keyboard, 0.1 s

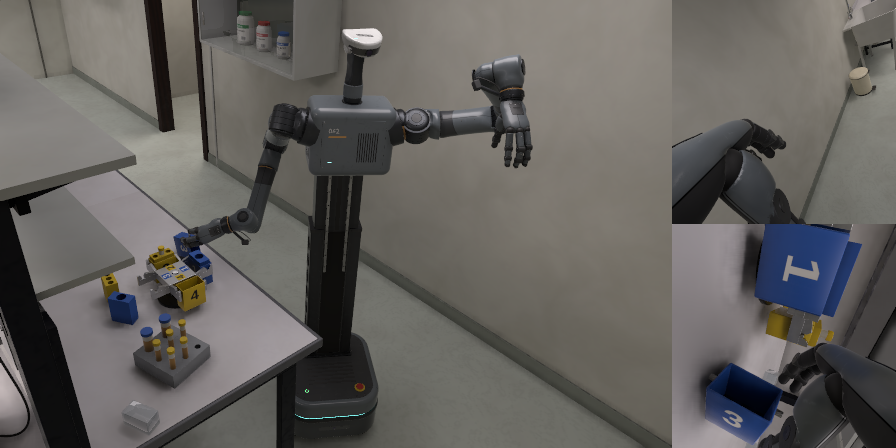R -463 1135 1683, -75 41 52, -58 -1 -82, 64, tips 17 6 124, 27 87 125, 6 87 125, -13 40 67. L 488 580 1340, 0 100 0, -14 0 99, 96, tips 17 13 122, 29 -106 123, 6 -107 125, -18 -107 121. Base. Camera 1238, 3 53 85, 100 -6 0

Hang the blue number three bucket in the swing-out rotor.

R> f9 x8 thumb 0 3 0 index 0 -2 0 middle 0 -2 -1 ring 0 0 -1
